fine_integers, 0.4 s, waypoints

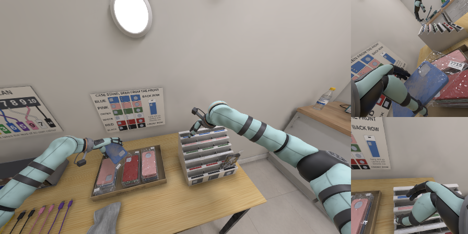R 545 -20 275, -16 56 -82, 94 -18 -31, 46, tips 13 10 105, 19 68 105, 5 69 105. L 479 378 180, 23 -16 -96, -77 57 -28, 76, tips 12 5 105, 18 -83 105, 4 -84 105. Base. Head 6 32. Camera 109 11 673, 82 9 -57, 11 -99 0
54517,-1971,27489,-20320,-15398,-2907,4614,1273,966,10453,1945,6827,10498,533,6854,10517,47873,37840,17960,-13372,26627,-3810,7596,1248,496,10484,1785,-8328,10544,379,-8391,10523,0,0,0,1061,5575

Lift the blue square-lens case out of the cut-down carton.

55765,7667,28962,-19211,-10802,-3147,4631,1283,957,10453,1942,6844,10500,530,6870,10521,51100,34157,23031,-17937,22207,-5831,6112,1247,-630,10653,1761,-7572,10669,375,-8074,10512,1,3,-2,1060,5594
